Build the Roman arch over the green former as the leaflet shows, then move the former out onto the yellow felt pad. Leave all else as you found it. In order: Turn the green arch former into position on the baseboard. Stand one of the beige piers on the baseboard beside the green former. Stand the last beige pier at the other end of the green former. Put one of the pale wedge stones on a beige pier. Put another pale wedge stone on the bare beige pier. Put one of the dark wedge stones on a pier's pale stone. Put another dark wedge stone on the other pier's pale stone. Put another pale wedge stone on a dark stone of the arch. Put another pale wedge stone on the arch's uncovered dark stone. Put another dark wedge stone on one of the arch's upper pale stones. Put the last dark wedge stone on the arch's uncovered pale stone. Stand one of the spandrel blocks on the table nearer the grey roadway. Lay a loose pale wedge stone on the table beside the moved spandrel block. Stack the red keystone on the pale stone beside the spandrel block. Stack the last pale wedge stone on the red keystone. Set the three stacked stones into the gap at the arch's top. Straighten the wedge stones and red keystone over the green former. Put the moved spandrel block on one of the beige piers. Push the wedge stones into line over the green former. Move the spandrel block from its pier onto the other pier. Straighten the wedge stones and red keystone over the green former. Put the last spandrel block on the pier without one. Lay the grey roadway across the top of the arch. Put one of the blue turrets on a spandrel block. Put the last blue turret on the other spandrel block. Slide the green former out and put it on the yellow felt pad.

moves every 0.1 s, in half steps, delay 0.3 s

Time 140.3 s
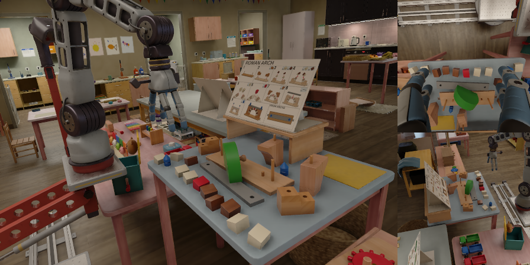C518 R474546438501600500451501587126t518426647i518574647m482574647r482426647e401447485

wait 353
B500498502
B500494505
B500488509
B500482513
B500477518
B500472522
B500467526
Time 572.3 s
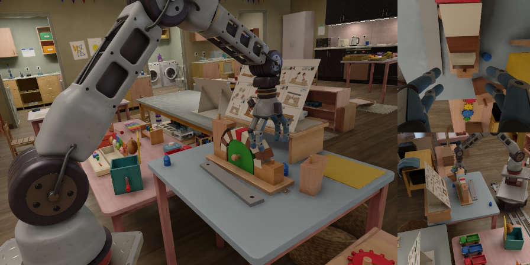C518 R553575450504600496587499549085t518450646i518551646m482550646r482450646e481473403

R500526500t500507500i500494500m500494500r500506500
R500536500t500510500i500491500m500490500r500510500
R500534500t500510500i500489500m500489500r500511500
R500528500i500488500m500489500r500511500
R500522500t500506500i500488500m500489500r500511500
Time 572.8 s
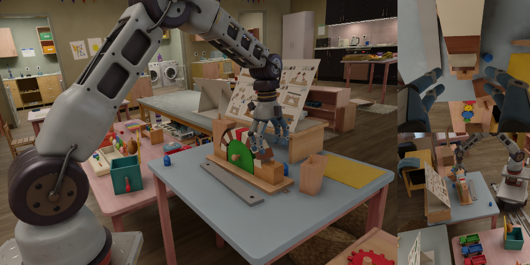C518 R553580450504600496587499549073t518456646i518545646m482545646r482455646e482474404

R500516500t500507500i500489500m500489500r500511500
R500510500t500509500i500495500m500495500r500505500
R500504500t500505500i500496500m500496500r500504500
Rt501500500i500499500m500499500r500501500
Rt500510498i500484496m500485496r500515496
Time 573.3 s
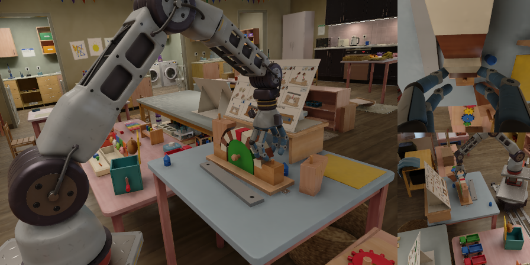C518 R553585450504600496587499549045t518469647i518530647m482530646r482471647e484476405

Rt500520494i500470490m500471490r500529490
R499502502t500526491i500463485m500467486r500533486
Rt500521493i500470489m500484493r500516493
R497500503t500518495i500475492m500499501r500501501
R496500505t500514497i500481495m500504503r500496503
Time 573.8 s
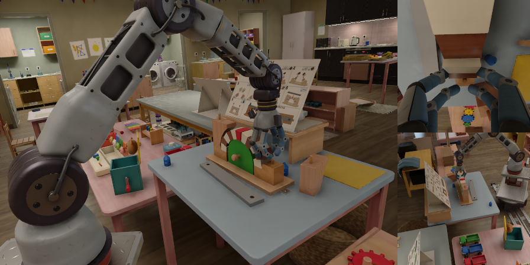C518 R553585451504600496587499549042t519470646i518528646m482506639r482494639e484476405

R498502508502498501500t500511498i500485497m500508504r500492504
R498502508t500509499i500488498m500509504r500491504
R498502506t500507499i500490498m500509503r500491503
R498502506t500506499i500492499m500508502r500492502
R499502504t500505499i500493499m500506501r500494501
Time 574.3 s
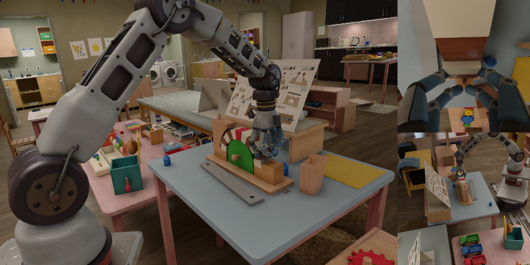C518 R552585452504600497587498550043t519470647i518528647m482513643r482487643e484476405

Rt500504499i500494499m500505501r500495501
hold
Ri500495499m500503501r500497501
Ri500494499m500501500r500499500
Rt500505499i500492499m500499500r500501500
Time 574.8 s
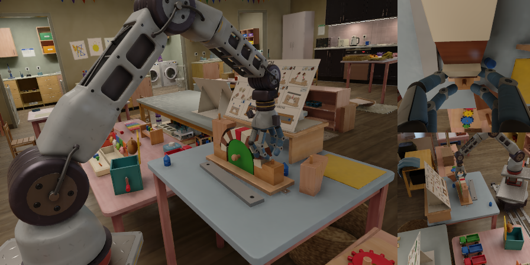C518 R552585453504600497586498550044t519469647i518529647m482522646r482479646e484476406

Rt500506499i501491498m500498499r500502499
Rm500497499r500503499
Rm500498500r500502500
hold
Rt500505499i501492499m500501501r500499501
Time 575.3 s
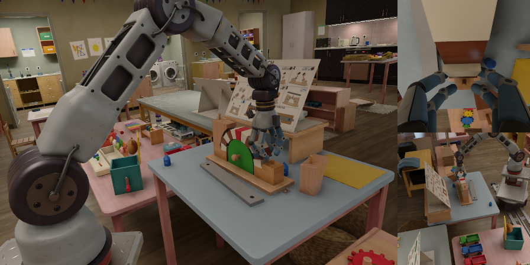C518 R552585453504600497587498550044t518470647i518529647m482521645r482480645e484476406

Ri501493499
Rt500504499i501494499m500502500r500498500
Ri501494499m500502500r500498500
Ri501495499m500502500r500498500
R499502502i501494499
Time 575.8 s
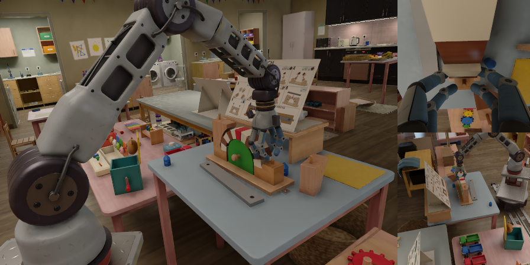C518 R552585453504600497587498550044t518469647i518529647m482521646r482479646e484476406

R499502504t500506499i501492498m500499499r500501499
R498502506t500507499i501489498m500496499r500504499
R498502508499500502500t500508499i501489498m500495499r500505499
R496504507t500508498i501488497
R498504508t500507499i501490498m500499500r500501500
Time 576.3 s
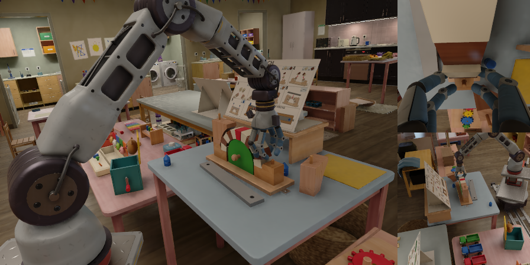C518 R552586453503600497586498550044t518470647i518529647m482521645r482479645e484476406

R498502506500498500500t500506498i501492498m500502500r500498500
R499502504t500505499i501493499m500503501r500497501
Rt500504499i501494499m500504501r500496501
R500502500i501494499
Ri501494499
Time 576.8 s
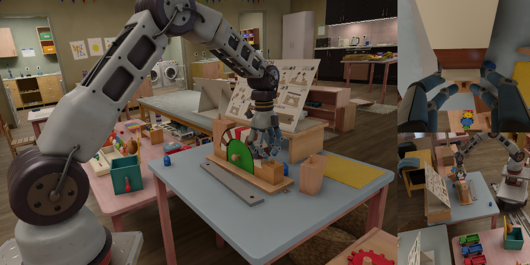C518 R551586455503600497586499551044t518469647i518529647m482520645r482480645e484477407

Rt500505499i501493499m500500499r500500499
Rt500507499i501490498m500497499r500503499
Rt500508499i501489498m500496499r500504499
Rt500508498i501488497m500496499r500504499
Ri501489498m500498500r500502500
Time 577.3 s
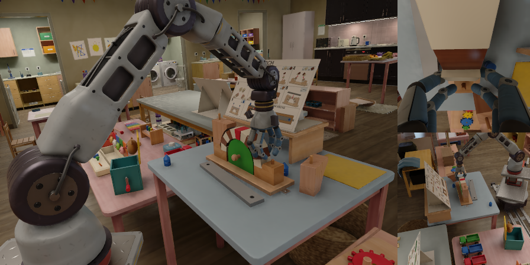C518 R551586455503600497586499551044t518469647i518529647m482521645r482479645e484477407

Rt500506499i501491499m500501501r500499501
Rt500505499i501493499m500503501r500497501
Rt500504499i501493499m500504501r500496501
Ri501494499
Ri501495499m500503501r500497501
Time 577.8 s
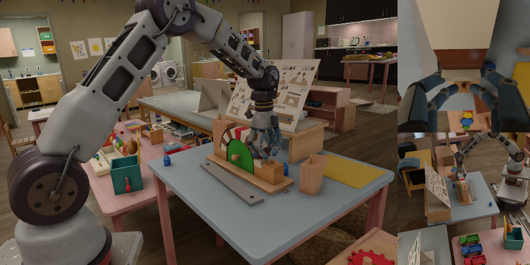C518 R551586455503600497586499551044t518470647i518529647m482520645r482481645e484477407

Rt500505499i501493498m500501500r500499500
Rt500504500i501494499m500499500r500501500
Rt500501500i500498500
Rt500499500i500501500m500500499r500500499
Rm500501500r500499500
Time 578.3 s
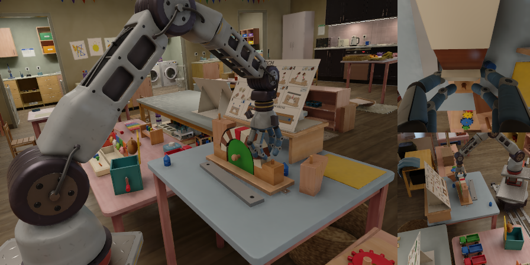C518 R551586455503600497586499551044t518469647i518529647m482523646r482478646e484477407

Rt500499500i500501500m500502500r500498500
Rt500499500i500501500m500502500r500498500
Rt500496500i500504500m500504500r500496500
Rt500493500i500506500m500510501r500490501
Rt500491500i500509500m500515501r500485501
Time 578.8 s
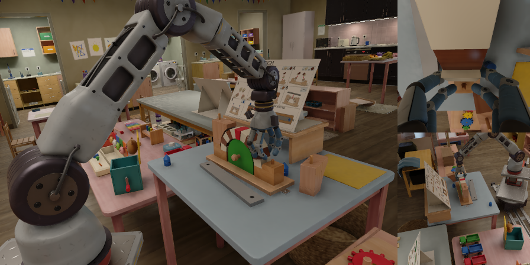C518 R551586455503600497586499551047t518468647i518531647m482523646r482477646e484477407

Rt500491500i500509500m500515501r500484501
Rt500495500m500511500r500489500
hold
Rt500501500
R499498502
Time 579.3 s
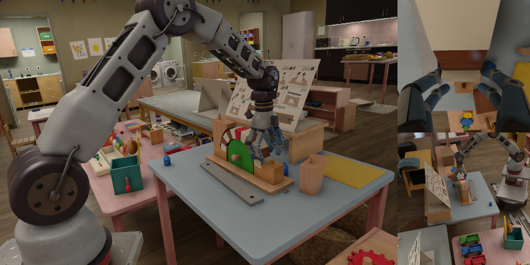C518 R551586455503600497586499551069t518456647i518541647m482540647r482460647e484477407

R497492503499502498500
R494482506494502494500
R491474510488502492500
R490472514486502492500
R490472512486502490500
